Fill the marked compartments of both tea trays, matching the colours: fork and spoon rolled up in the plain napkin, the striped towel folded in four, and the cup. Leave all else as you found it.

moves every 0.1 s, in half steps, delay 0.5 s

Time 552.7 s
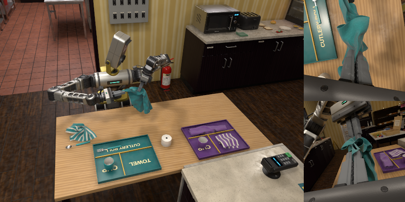C536 R463720572595486528529501404002e344735580 L486721576464593489511516598003e530698645

hold
hold
L500500500500500500531
hold
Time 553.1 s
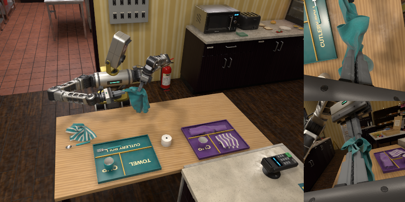C536 R463720572595486528529500404002e344736580 L486721577464593489511516598003e530698645

hold
hold
hold
hold
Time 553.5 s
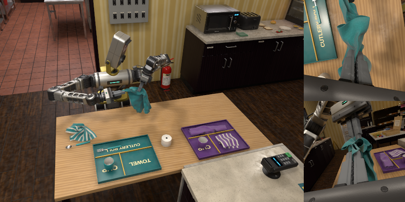C536 R463720572595486528529500404002e344736580 L486721577464593489511516598003e530698645

hold
hold
hold
hold
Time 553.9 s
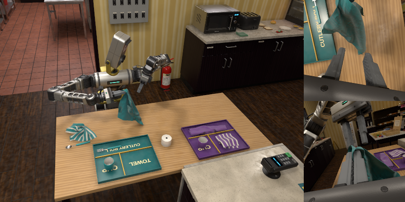C536 R463720572595486528529500404002e344736580 L486721576464593489511516598034e530698645

hold
hold
hold
R497496499499500503500 L501504502501500506500
